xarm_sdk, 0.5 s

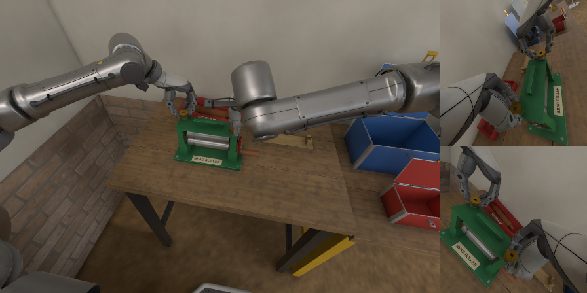R 576 41 171, 0 0 -100, 99 17 0, 24, tips 15 30 134, 26 70 136, 7 70 135, -12 46 60. L 631 222 168, 0 0 -100, -59 80 0, 24, tips 15 -30 134, 25 -71 136, 6 -70 135, -11 -64 132. Base. Head 9 47. Camera 133 14 571, 66 11 -74, 16 -99 0
right.set_servo_cartesian([576.4, 40.7, 170.8, -179.9, 0.2, 99.8])
right.set_gripper_position(199)
right.move_thumb(15.2, 29.6, 133.7)
right.move_index(25.7, 70.2, 135.7)
right.move_middle(6.7, 70.0, 135.1)
right.move_ring(-11.6, 46.2, 60.2)
left.set_servo_cartesian([630.8, 222.3, 168.2, -180.0, 0.1, -143.5])
left.set_gripper_position(197)
left.move_thumb(15.2, -30.5, 134.4)
left.move_index(24.6, -71.1, 135.6)
left.move_middle(6.3, -70.3, 135.1)
left.move_ring(-10.9, -64.5, 131.5)
base.move(0.0, 0.0, 0.0)
head.move(9.4, 47.5)

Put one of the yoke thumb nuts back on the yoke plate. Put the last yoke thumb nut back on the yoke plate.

right.set_servo_cartesian([577.3, 40.9, 167.2, -179.9, 0.3, 99.7])
right.set_gripper_position(250)
right.move_thumb(14.2, 25.5, 133.6)
right.move_index(25.7, 74.9, 135.7)
right.move_middle(6.7, 74.8, 135.1)
left.set_servo_cartesian([630.7, 222.1, 166.8, -180.0, 0.1, -143.6])
left.set_gripper_position(248)
left.move_thumb(14.4, -26.0, 134.2)
left.move_index(24.7, -75.5, 135.8)
left.move_middle(6.3, -74.3, 134.9)
left.move_ring(-10.9, -69.4, 131.5)
base.move(0.1, 0.1, 0.0)
